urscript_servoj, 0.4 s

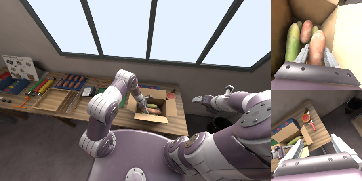R joints 41 -7 2 138 32 27 135, 332 -354 421, 45 -8 -89, -34 -94 -9, 94. L joints -19 40 37 86 63 36 54, 378 -45 147, -19 -49 -85, -98 1 21, 52. Torso joints 837. Base. Head 8 53. Camera 16 9 906, 60 8 -80, 14 -99 0
servoj([0.7135, -0.1184, 0.0322, 2.4063, 0.5508, 0.4649, 2.3492]) # right
rq_move(0) # right
servoj([-0.3324, 0.6948, 0.6457, 1.4931, 1.0923, 0.6325, 0.9477]) # left
rq_move(115) # left
set_torso([0.837])
set_base([0.000, 0.000, 0.0000])
set_head([0.1382, 0.9191])

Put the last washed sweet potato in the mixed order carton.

servoj([0.7149, -0.1190, 0.0325, 2.4069, 0.5520, 0.4654, 2.3469]) # right
servoj([-0.3329, 0.8285, 0.6963, 1.3717, 1.1816, 0.6005, 0.8409]) # left
rq_move(142) # left
set_base([0.000, 0.000, 0.0001])
